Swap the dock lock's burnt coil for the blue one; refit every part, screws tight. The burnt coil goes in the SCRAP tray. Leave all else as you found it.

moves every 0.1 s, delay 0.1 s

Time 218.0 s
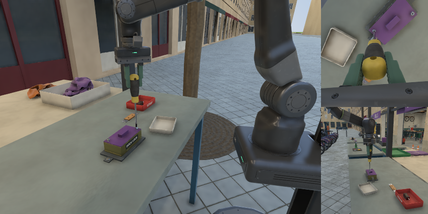C522 R474546409499600502419500442031e558449393

R501499500500444500500
R500499499500443500500
R501499499500443500500
R501499499500444500500
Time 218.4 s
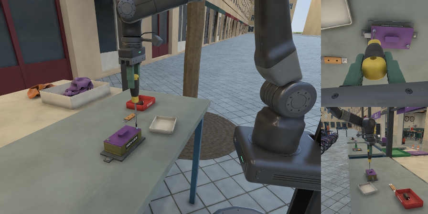C522 R474546408498600500491500400031e558449394

R501499499500444500500
R501499499500443500500
R502499499500443500500
R502499499500443500500
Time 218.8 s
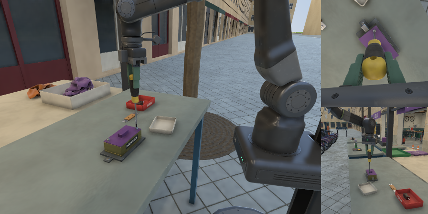C522 R474546408499600499569500428031e558449394

R502499499500443500500
R502499500500444500500
R502500500500444501500
R502501500500448501500
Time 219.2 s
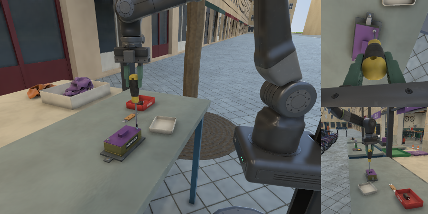C522 R474546408500600498600500495031e557449394

R502503500500469500500
R502504500500493500500
R501503500500512500500
R501501500500525500500
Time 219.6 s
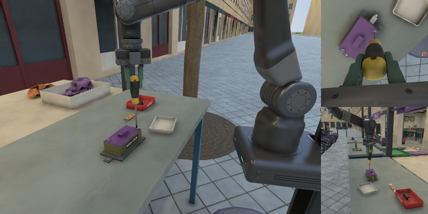C522 R475547408500600498597500525031e557449394

R500501500500539500500
R500501500500550500500
R500501500500555500500
R500501500500556500500
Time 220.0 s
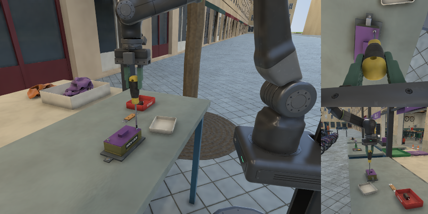C522 R474547408499600499591500458031e557449394

R500501501500557500500
R501501501500557500500
R501501501500556501500
R501501501500556501500
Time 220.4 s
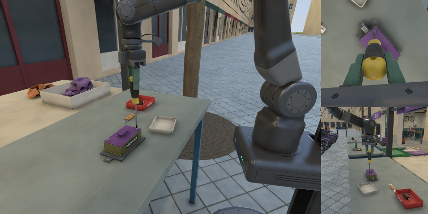C522 R474547408498600500529500404031e557449394

R501501501500557500500
R501501501500557500500
R501501501500556500500
R502501501500556501500
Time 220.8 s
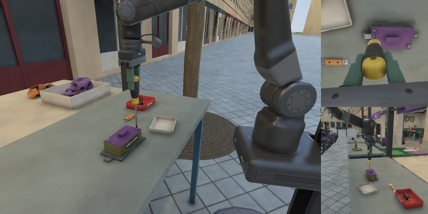C522 R474547409499600501458500409031e557449393

R502501501500556501500
R502501501500556500500
R501501501500557500500
R502501500500557500500
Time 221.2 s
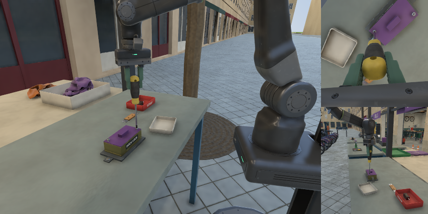C522 R474547409500600502404500470031e557449393

R502501500500556501500
R502501500500556501500
R502501500500557500500
R502501500500557500500
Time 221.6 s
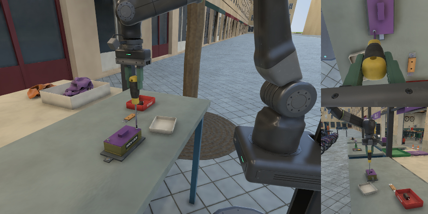C522 R475547409501600501420500560031e557449393

R502501499500556500500
R502501499500552500500
R501501500500533500500
R501501500500513500500
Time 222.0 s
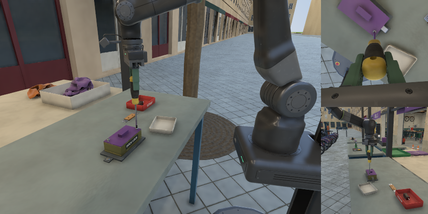C522 R475547408502600500476500597031e557449394

hold
hold
R501498500500494500500
R501495501500484500500
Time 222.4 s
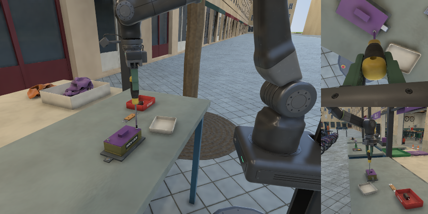C522 R475547408502600500475500597031e557449394

R501494501500467500500
R501497501500452501500
R501499501500445501500
R501499501500444500500
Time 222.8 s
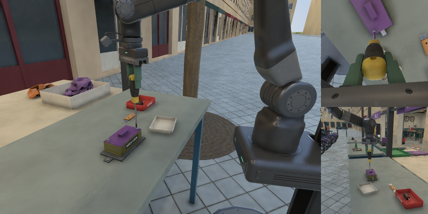C522 R475546409501600501421500562031e558449393

R500499500500444500500
R500499500500444500500
R500499500500443500500
R500499500500443500500
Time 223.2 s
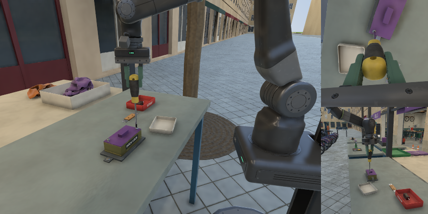C522 R474546409500600501402500481031e558449393

R500499500500444500500
R501499500500444500500
R501499499500443500500
R501499499500443500500
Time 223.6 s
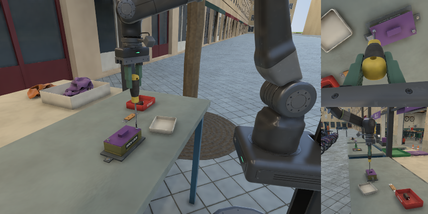C522 R474546409499600501441500419031e558449394

R501499499500444500500
R501499499500444500500
R501499499500443500500
R501499499500443500500
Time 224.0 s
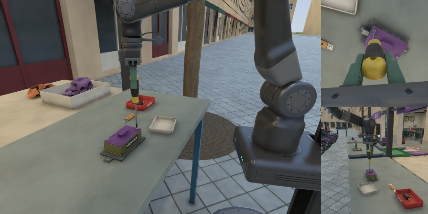C522 R474546408499600499533500406031e558449394

R502499499500443501500
R502499499500443501500
R502499500500444500500
R502499500501444500500
